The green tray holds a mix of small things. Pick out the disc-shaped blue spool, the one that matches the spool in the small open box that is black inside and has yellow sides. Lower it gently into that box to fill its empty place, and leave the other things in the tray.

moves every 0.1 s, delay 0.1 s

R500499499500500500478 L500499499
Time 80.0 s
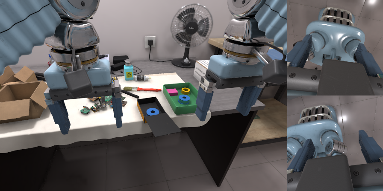C532 R545553320500600500599500517094e559533252 L475552310500600500599500517094e437533252

R500500504501500500500
R500502512502500500500
R501506525503499501500
R502509538504498501500
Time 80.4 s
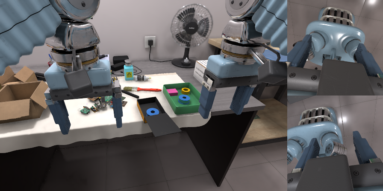C531 R545554325500600502598500518072e561533255 L475553310500600500599500517094e437533252

R502512548505498501500 L500498499
R502513553506498501500
R502514553506498502500
R502513554506498502500
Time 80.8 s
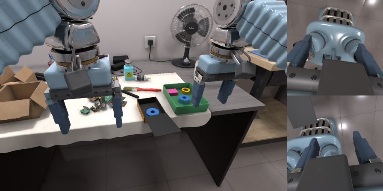C532 R547560346498600509598500520072e571536273 L475552310500600500599500517094e437533252

R502514554506499501500
R501514554506499501500
R501515553506498501500
R501516553506498501500
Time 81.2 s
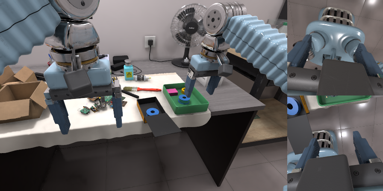C532 R547565365496599515598501522072e577542288 L475552310500600500599500517094e437533252

R502518552506498501500e500522540
R502521551506498501500e499522537
R502523548506499501500e497521533
R501525544505499500500e495520529
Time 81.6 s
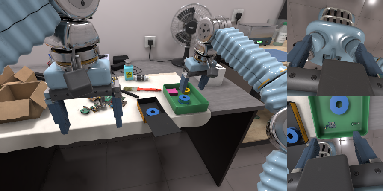C532 R548575388494597522597501525072e576553308 L475552310500600500599500517094e437533252

R501524536
R500518524
R500510513
R500503504501500500500
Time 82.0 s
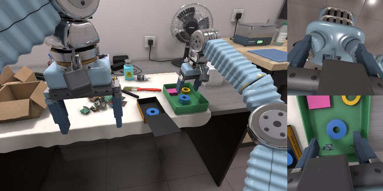C532 R549584400494597524597500525072e574559316 L475552310500600500599500517094e437533252

R500499500
hold
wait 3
R500497498
R499496498
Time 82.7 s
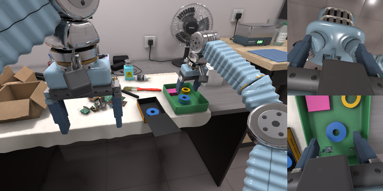C532 R549584400494597525597500525072e575559315 L475552310500600500599500517094e437533252

hold
hold
hold
R500507501
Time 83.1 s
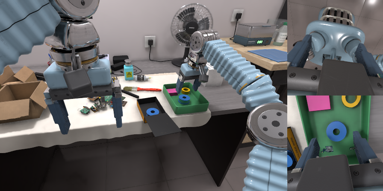C532 R549583400494597525597500525072e574559315 L475552310500600500599500517094e437533252

R499516503
R499525506
R498528507
R499524506
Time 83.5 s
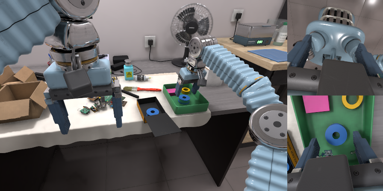C532 R549591402494597525597500525072e577560316 L475552310500600500599500517094e437533252

R498515503
R499506501
hold
hold
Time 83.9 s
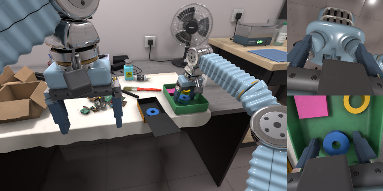C532 R548597403494597525597500525072e578561316 L475552310500600500599500517094e437533252

hold
R499498499500500500492
hold
R499498499500500500492
hold
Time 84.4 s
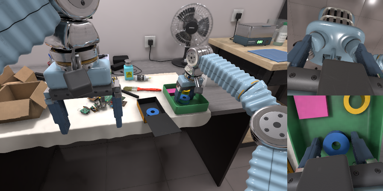C532 R548597403494597525597500525064e578561316 L475552310500600500599500517094e437533252

R500498499501500500492
hold
R500499499500500500492
hold
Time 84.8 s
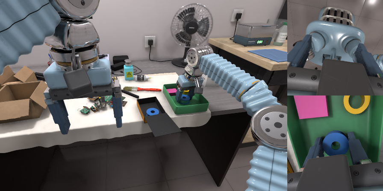C532 R548597403493597525597500525052e578561316 L475552310500600500599500517094e437533252

hold
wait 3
R500492497
R500483495
R499470492
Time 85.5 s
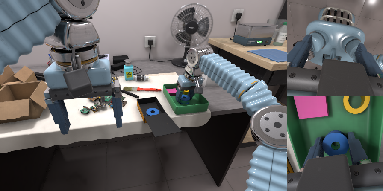C532 R548597403493597525597500525052e578561316 L475552310500600500599500517094e437533252

R496462489e490494500
R482465486e487493500
R466474484e484493500
R454485484
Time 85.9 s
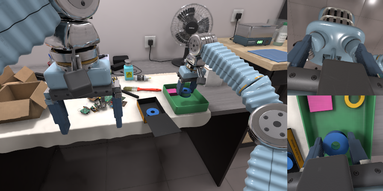C532 R544583399493597525597500525052e573557315 L475552310500600500599500517094e437533252

R450494485 L499499499
R449499486
R448500487
R451503488
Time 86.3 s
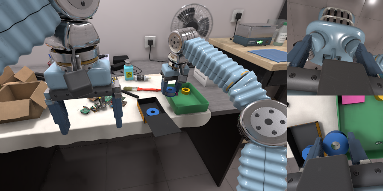C532 R524581393494597525597500525052e565555316 L475552310500600500599500517094e437533252

R456508490e483504508
R467510494
R478510497
R490505499
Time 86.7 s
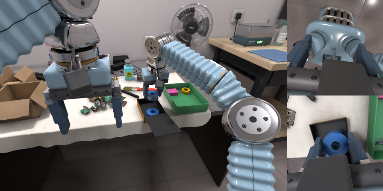C532 R509584390494597525597500525052e560556318 L475552310500600500599500517094e437533252

R497501499
hold
R500498499500499500500
hold
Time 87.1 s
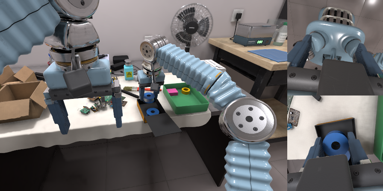C532 R506586390493597525597500526052e559556319 L475552310500600500599500517094e437533252

hold
R500504504
R500510508
R500517506
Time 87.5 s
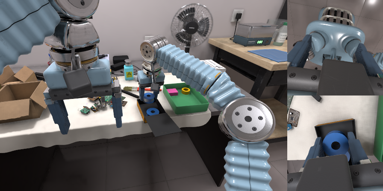C532 R506588391493597525597500526052e559557319 L475552310500600500599500517094e437533252

R500519502
R500517499
R500514499
R500509499
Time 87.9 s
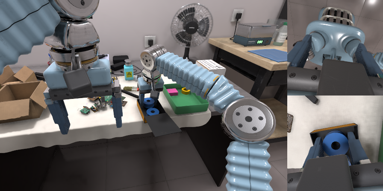C532 R506596392493597525597500526052e562558320 L475552310500600500599500517094e437533252

R500506499
hold
R500500499500500500510
R500499499500500500504
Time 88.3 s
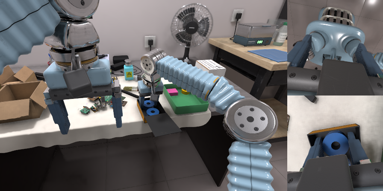C532 R506598392493597525596500526058e562559320 L475552310500600500599500517094e437533252

hold
hold
hold
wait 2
R500490499
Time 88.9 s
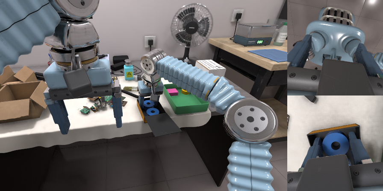C532 R506598392493597525596500526056e562559320 L475552310500600500599500517094e437533252

R501481498
R502469494
R503461487e495492493
R506459476e503487486
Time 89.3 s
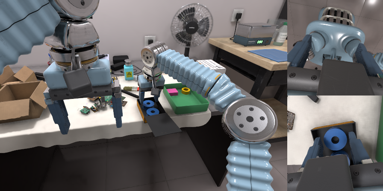C532 R507588390493597525596500526056e560556318 L475552310500600500599500517094e437533252

R509464467500500500538e511484479
R509473469
R506482478
R503491488
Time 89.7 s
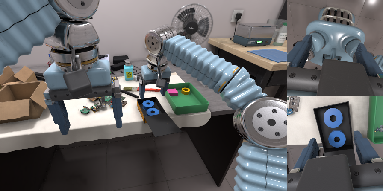C532 R510577380493597525597500526084e564551312 L475552310500600500599500517094e437533252

hold
hold
hold
hold
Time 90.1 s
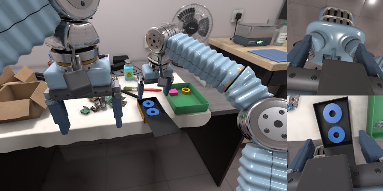C532 R510576378493597525596500526094e564550310 L475552310500600500599500517094e437533252

hold
hold
hold
R500498499
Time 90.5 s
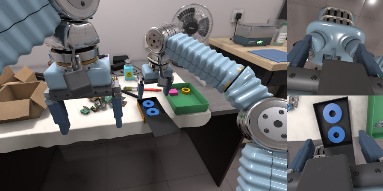C532 R510576378493597525596500526094e564550310 L475552310500600500599500517094e437533252

hold
hold
hold
hold
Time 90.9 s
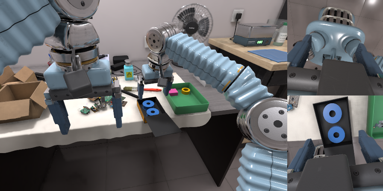C532 R510576378493597525597500526094e564550310 L475552310500600500599500517094e437533252

done
